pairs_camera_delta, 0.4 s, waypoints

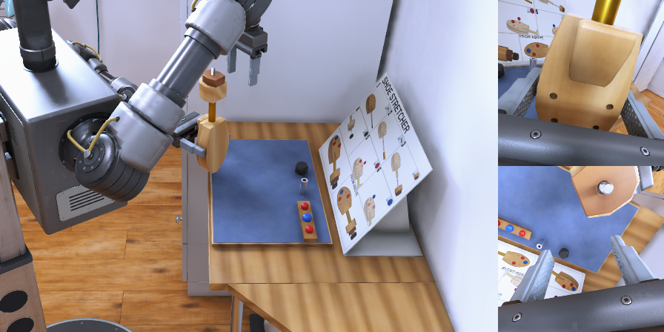R -17 -221 1494, -6 80 59, -66 -48 58, 68. L -92 -56 1596, 77 42 -47, -63 43 -65, 87. Base. Camera 1057, 6 -79 -61

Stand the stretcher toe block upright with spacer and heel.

R: position x=+72 y=+84 z=+73 rotation rx=-0.2 ry=+10.9 rz=+7.7 grip=-10 | L: position x=-1 y=-1 z=-1 rotation rx=-0.1 ry=+0.1 rz=-0.1 grip=-10 | base forward=+0 left=+0 turn_left=+0.0
